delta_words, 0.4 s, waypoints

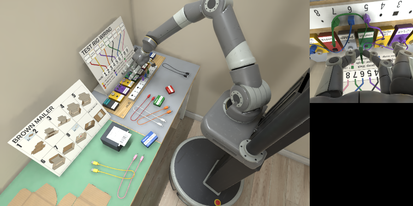R -132 874 919, -41 90 16, -54 -10 -84, 5, tips 0 -16 175, 30 95 177, 0 13 178, -30 95 177. Base. Camera 1777, 0 82 58, 100 0 0

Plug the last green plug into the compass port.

R left 20 down 12 near 14 cw 1 close 5t500522489i500500500m500466480 B500500500
